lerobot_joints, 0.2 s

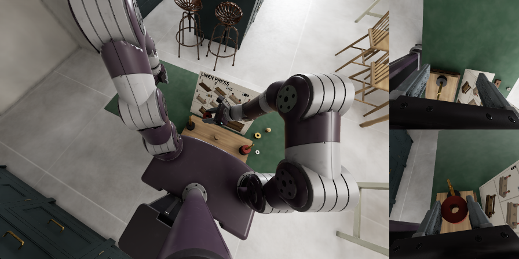R joints -27 10 46 107 94 44 23, 299 109 246, -9 73 -68, 99 12 0, 48. L joints 38 8 14 119 0 38 -128, 306 385 309, 0 0 -100, 100 1 0, 92. Torso joints 809. Base. Camera -8 27 858, 32 16 -93, 45 -89 0
{"right_j1.pos": -27.5, "right_j2.pos": 10.2, "right_j3.pos": 46.1, "right_j4.pos": 106.8, "right_j5.pos": 94.2, "right_j6.pos": 43.7, "right_j7.pos": 23.3, "right_grip.pos": 52, "left_j1.pos": 38.5, "left_j2.pos": 8.4, "left_j3.pos": 13.9, "left_j4.pos": 119.1, "left_j5.pos": 0.0, "left_j6.pos": 38.3, "left_j7.pos": -127.6, "left_grip.pos": 98, "t1.pos": 808.7, "forward.pos": 0.0, "left.pos": 0.0, "turn_left.pos": 0.0}

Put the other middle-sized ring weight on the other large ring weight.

{"right_j1.pos": -35.6, "right_j2.pos": 14.0, "right_j3.pos": 44.5, "right_j4.pos": 102.3, "right_j5.pos": 96.1, "right_j6.pos": 42.2, "right_j7.pos": 26.9, "right_grip.pos": 41, "left_j1.pos": 38.5, "left_j2.pos": 8.4, "left_j3.pos": 13.9, "left_j4.pos": 119.1, "left_j5.pos": 0.1, "left_j6.pos": 38.3, "left_j7.pos": -127.8, "left_grip.pos": 98, "t1.pos": 808.8, "forward.pos": -0.1, "left.pos": 0.0, "turn_left.pos": 0.0}
